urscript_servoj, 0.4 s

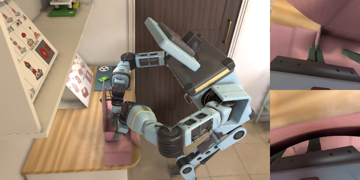R joints 115 23 -89 97 75 -72 83, 545 -18 16, 19 25 -95, -12 -96 -27, 0. L joints 127 30 -104 109 -116 72 -105, 559 99 30, 42 -4 -91, -16 -99 -2, 3. Torso joints 298. Base. Camera 631 908 915, -18 -79 -58, -98 22 0
servoj([2.0100, 0.4074, -1.5536, 1.6975, 1.3098, -1.2523, 1.4545]) # right
rq_move(255) # right
servoj([2.2205, 0.5290, -1.8066, 1.8955, -2.0200, 1.2497, -1.8265]) # left
rq_move(248) # left
set_torso([0.298])
set_base([0.000, 0.000, 0.0000])

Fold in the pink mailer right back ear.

servoj([2.0489, 0.5504, -1.5449, 1.8110, 1.3678, -1.2773, 1.4181]) # right
rq_move(162) # right
servoj([2.2122, 0.5093, -1.8198, 1.8702, -2.0230, 1.2564, -1.8371]) # left
rq_move(247) # left
set_base([0.000, 0.000, -0.0003])
